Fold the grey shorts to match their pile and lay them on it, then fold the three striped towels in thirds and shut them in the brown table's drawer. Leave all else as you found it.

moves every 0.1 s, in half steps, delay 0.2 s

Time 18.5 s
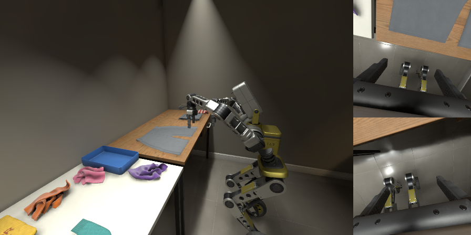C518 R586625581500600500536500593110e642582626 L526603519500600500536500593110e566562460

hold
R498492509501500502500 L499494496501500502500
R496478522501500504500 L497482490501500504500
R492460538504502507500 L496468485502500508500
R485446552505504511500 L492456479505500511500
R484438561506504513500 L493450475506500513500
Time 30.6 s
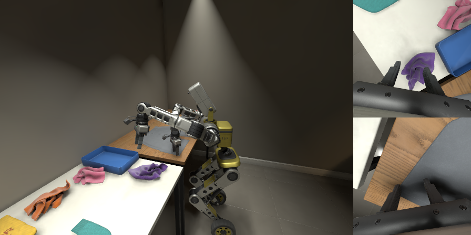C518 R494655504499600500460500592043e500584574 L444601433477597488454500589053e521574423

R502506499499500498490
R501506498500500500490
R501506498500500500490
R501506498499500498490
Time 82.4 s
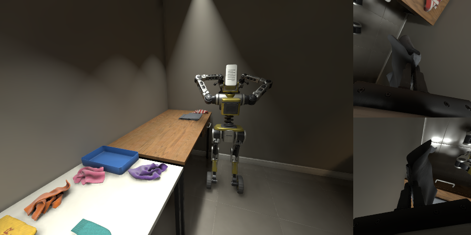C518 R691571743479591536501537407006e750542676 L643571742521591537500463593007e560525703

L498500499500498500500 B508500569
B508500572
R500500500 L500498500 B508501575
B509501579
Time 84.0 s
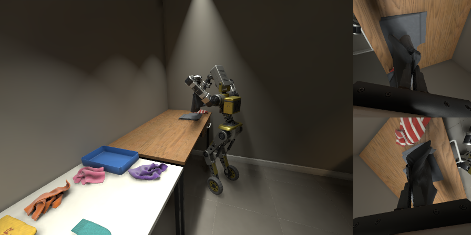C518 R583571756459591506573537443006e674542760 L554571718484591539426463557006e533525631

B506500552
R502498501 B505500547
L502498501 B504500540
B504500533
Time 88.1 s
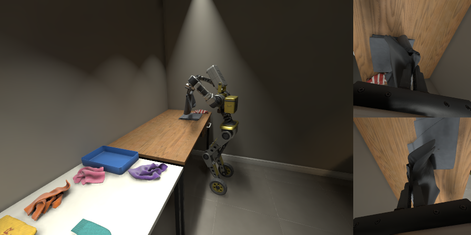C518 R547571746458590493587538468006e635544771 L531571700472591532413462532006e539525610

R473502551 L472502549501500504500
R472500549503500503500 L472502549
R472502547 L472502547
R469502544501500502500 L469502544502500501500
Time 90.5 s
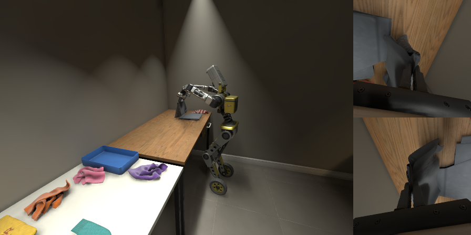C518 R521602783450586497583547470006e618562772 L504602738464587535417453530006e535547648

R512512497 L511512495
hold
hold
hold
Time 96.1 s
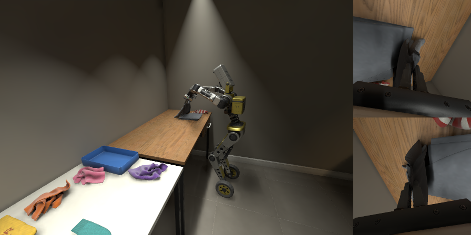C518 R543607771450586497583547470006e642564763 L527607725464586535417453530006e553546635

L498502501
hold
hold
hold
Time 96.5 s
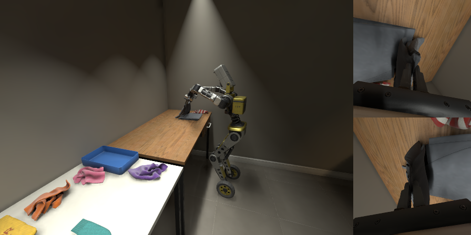C518 R542607771450586496583547470006e642564764 L526607726464587535417453530006e553546636

hold
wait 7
R508504498501500502500 L508504498501500502500
R515510496501500504500 L517510493501500504500
R527518493502500506500 L525518491502500506500
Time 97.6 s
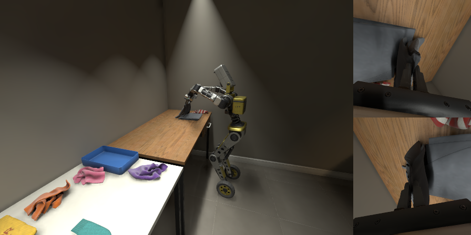C518 R543607771450586496583547470006e642564764 L526607725464587535417453530006e553546636

R532524489502500508500 L530522490502500508500
R534526488502500508500 L532524489504500507500
R534526488502500508500 L534526488504498507500
R532526489502500508500 L534526487502498508500
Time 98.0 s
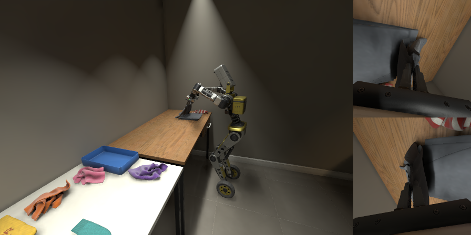C518 R548611769446584498581551471006e649566767 L531611724461585536419450530006e554544635

R532526489502500508500 L534526488502500508500
R534526488502500506500 L532526489502500506500
R534526488502500506500 L532526487502500508500
R532528489504500507500 L532526489503500510500
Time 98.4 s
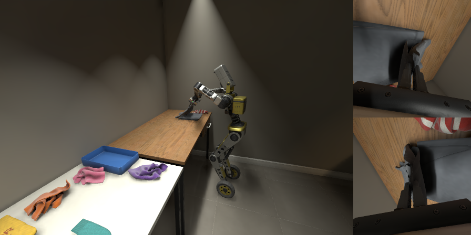C518 R555617767441581499578556471006e659569769 L539617721456581538422444528006e556541635

R530528490505500509500 L530528490503500510500
R530528490503500510500 L530528488503500510500
R530528490503498510500 L530528488505500509500e516498520
R530528490503498512500 L532528489505500509500
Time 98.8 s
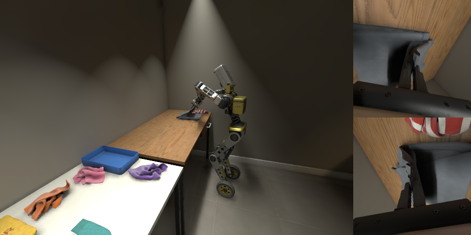C518 R563623764436577502574562473006e670573770 L546623718450577540426438527006e559540639

R530528490503500512500 L530530490503500510500
R530530490503500510500 L530530488503500510500e502524522
R530530490503500510500 L530530488503500510500e490536517
R530528490505500509500 L530528490503500510500e488542518
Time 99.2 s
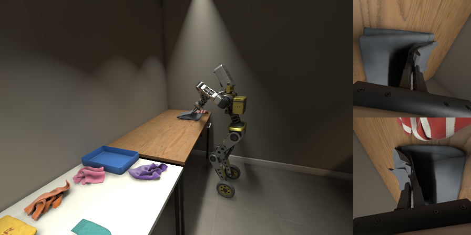C518 R568629762431572503569567475006e677576769 L552629716445573542430433525006e561541643

R530528490505500509500 L530528490503500510500e490542517
R525524491502500508500 L525522491502498508500e498530517
R517516493 L517516493502500506500
R509508495501500502500 L510508497
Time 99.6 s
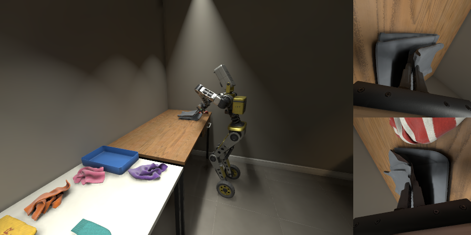C518 R575635759426567505565573477006e684579768 L558635714440567544435427524006e559550647

R504502499
hold
hold
hold
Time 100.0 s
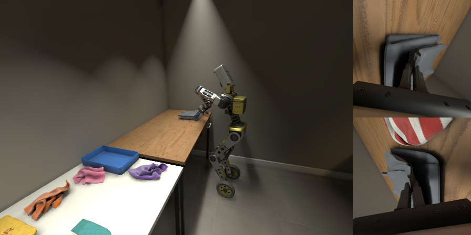C518 R577638758425565505563574477006e687580768 L561638713439565544437426523006e560552649

hold
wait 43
R503502497501500502500 L503502497e496508499
R507504494501500504500 L507506494502498501500e492516500
R512508492501500504500 L512508490503498503500e493522504
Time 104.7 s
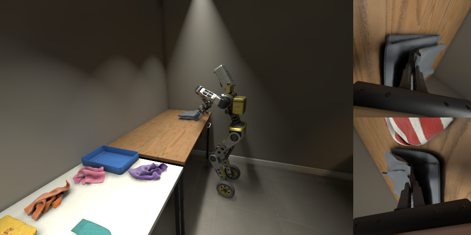C518 R577638758425565505563574477006e687580768 L561638713439566544437426523006e560552649

R516510491504500505500 L516508489502500506500e498524509
R518510489504500505500 L518510489502500508500
R516508489502498506500 L518510489
R512506492502498506500 L514508490501500504500
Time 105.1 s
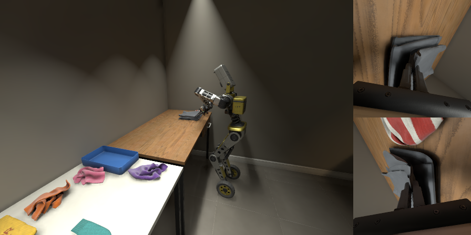C518 R580640756422562507560577478006e690582767 L564640711436562545440423521006e559557651

R511504493 L511506493501500504500e497518505
R505504496501500502500
hold
R500500500
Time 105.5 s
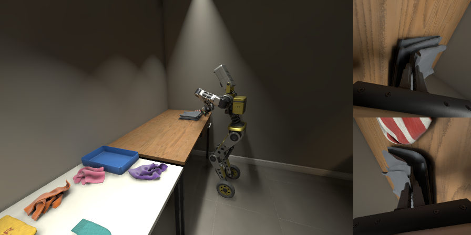C518 R583641755421560506558579479006e692582766 L566641709435561546442422521006e560559652

hold
R500500500500500500520 L499500498500500500520
R500500500
hold
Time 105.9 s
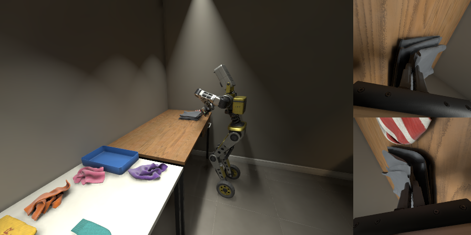C518 R582641755420560506558579479020e692582766 L566641709435561546442422521020e559560652

hold
hold
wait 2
R512496497499500498500 L510494497
R523490494 L523488494
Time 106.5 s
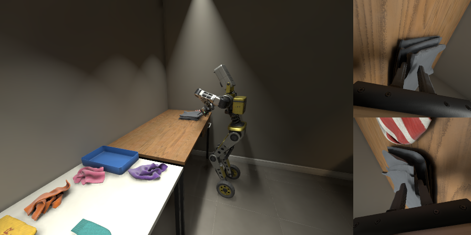C518 R582641755420560506558579479026e692582766 L566641709435561546442421521026e559560652

R536484488499500496500 L536484488499498498500
R540480487498502492500 L542482486498498492500
R528474490496502485500 L528474490494500485500
R513466494492500477500 L511466495492500477500
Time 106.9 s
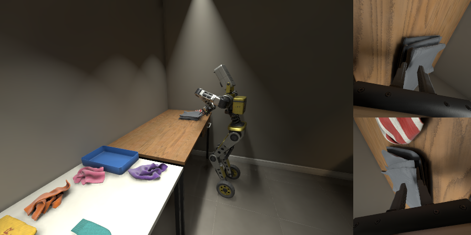C518 R588639753422562506560577479026e697581764 L572639707435562545440422521026e560559653

R503458497491498474500 L506456498491500474500
R503452497490498472500 L504450499490500472500
R503450497490500472500 L502450499491500474500
R499452498491500474500 L500454500491500474500
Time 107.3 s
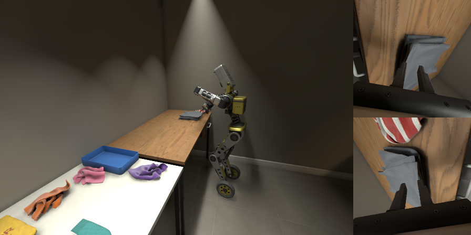C518 R591629752436577502574562474026e697579764 L575629706449576540426438526026e555552643

R494454502491500475500 L494456502491500475500
R490456503491500475500 L489456505493500475500
R483458505491500475500e439470513 L483456507493500475500
R477458508491500475500 L477456508492500477500
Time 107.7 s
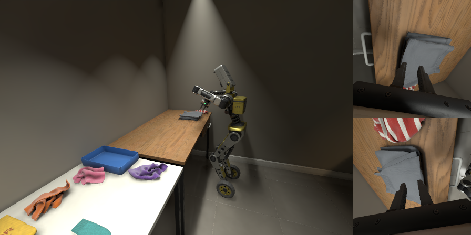C518 R591620752449586496583547471026e691576766 L575620706463586535417452529026e551549636

R474456511491502475500 L474458509492500477500
R472458510492502477500 L472460510492500477500
R473466507495500483500 L474468509493500481500
R479476506496500487500 L479476508496500487500
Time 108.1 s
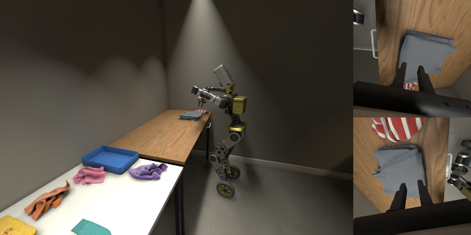C518 R586610754466594490590529467026e677570769 L570610708479593529410470532026e548550629

R491488505 L491488505498500492500
hold
hold
L500500500
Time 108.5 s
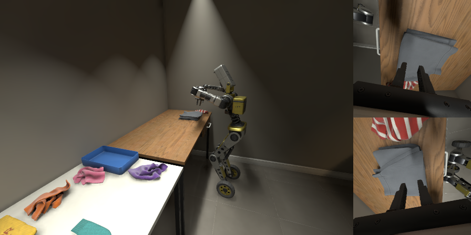C518 R582606755474596487592520467026e667566769 L566606709488596526408480533026e546551628

hold
R498502501
R499502502
hold
hold
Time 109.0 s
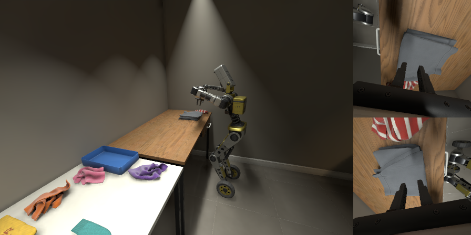C518 R582606755474596488592521467026e667566769 L566606709488596526408479533026e546551628

hold
R499502504499500498540 L496498493498506501540
R498502509501500498500 L491496484496512501500
R497504511503500495500 L487494475494520502500e493494475
R496504516504500493500 L485490467493526504500
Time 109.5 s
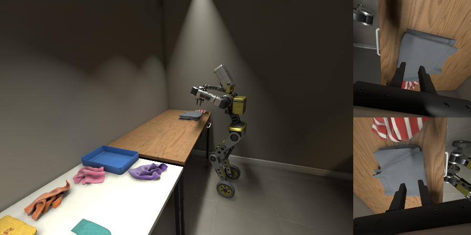C518 R582606756475596488592520467058e667566769 L566606708488596526409479536061e546551626

R497504519506500492500 L484490463491528505500
R495504520507502494500 L482490464490528503500
R497504519505502495500 L482490466492528502500
R497504519504500493500 L484490465492528502500
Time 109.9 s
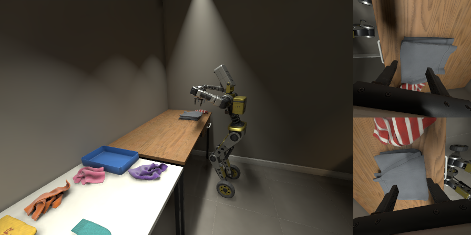C518 R582607759479597490593517467066e664566769 L562604702490597523417479551066e544550621

R497504518504500493500 L484490463490528503500
R495504518504502493500 L482490464490528503500
R495504520504502493500 L482490464490528503500
R497504519505500495500 L482490466490528503500
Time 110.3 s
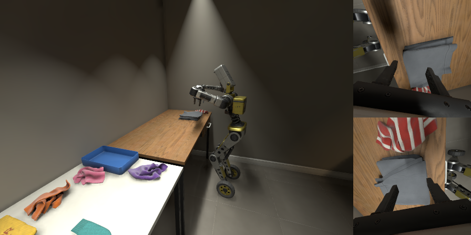C518 R581608763484598494594513467066e661565768 L559602694492598519430482569066e542551615

R497504519505500495500 L482490466490528503500
R497504518504502493500 L482488464491528505500
R497504518506502492500 L482490464493528504500
R497504519507500494500 L482490464492528502500
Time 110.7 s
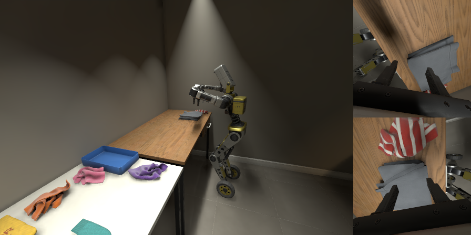C518 R580609768489599497594509467066e657564768 L554599686494599513449486585066e541552608

R495504520505500495500 L482490464490528503500
R495504520504502493500 L482490466490528503500
R497504518504502493500 L482490466490528503500
R497502518504500493500 L482490464490528503500
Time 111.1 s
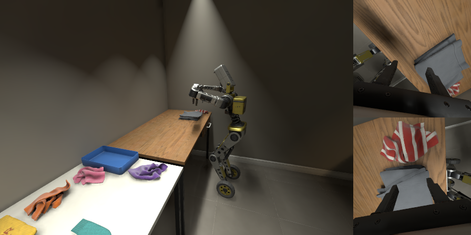C518 R579610772495600501594505466066e653564767 L550597678493599508469490595066e540552602

R497502519505500495500 L482488464490528503500
R497504518505502495500 L482490466492528502500e504494476
R498504515505502495500 L484492473495522504500e503494481
R497502511503500495500 L488494480494516502500
